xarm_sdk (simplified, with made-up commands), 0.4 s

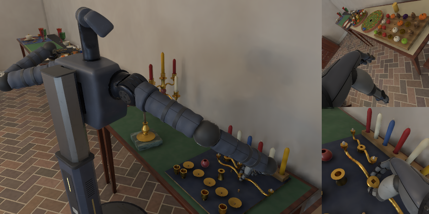R 379 -589 42, -11 41 -90, 97 25 0, 26, tips 15 25 124, 24 67 125, 6 67 125, -10 40 59, -21 39 54. L 200 578 344, 0 0 -100, -62 -78 0, 96, tips 15 12 123, 21 -106 124, 4 -106 125, -13 -107 122, -28 -104 102. Camera -570 -929 889, 67 59 -45, 65 -76 -3
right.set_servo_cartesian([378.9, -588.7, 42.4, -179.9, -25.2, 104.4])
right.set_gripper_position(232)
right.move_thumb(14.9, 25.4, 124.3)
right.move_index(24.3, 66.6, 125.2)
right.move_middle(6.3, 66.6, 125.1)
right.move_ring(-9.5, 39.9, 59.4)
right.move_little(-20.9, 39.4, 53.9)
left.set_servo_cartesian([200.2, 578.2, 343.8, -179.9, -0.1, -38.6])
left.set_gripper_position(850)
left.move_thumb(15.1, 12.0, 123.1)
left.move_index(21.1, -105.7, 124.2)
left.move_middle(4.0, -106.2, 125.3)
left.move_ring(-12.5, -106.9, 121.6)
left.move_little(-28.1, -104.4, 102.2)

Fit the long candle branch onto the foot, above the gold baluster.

right.set_servo_cartesian([384.0, -582.8, 95.0, -180.8, -29.4, 121.5])
right.set_gripper_position(89)
right.move_thumb(17.4, 53.5, 115.1)
right.move_index(22.0, 52.9, 121.2)
right.move_middle(5.8, 52.0, 119.4)
right.move_ring(-9.5, 40.9, 56.6)
right.move_little(-21.0, 40.6, 51.2)
left.set_servo_cartesian([199.9, 579.1, 343.3, -179.9, -0.1, -38.5])
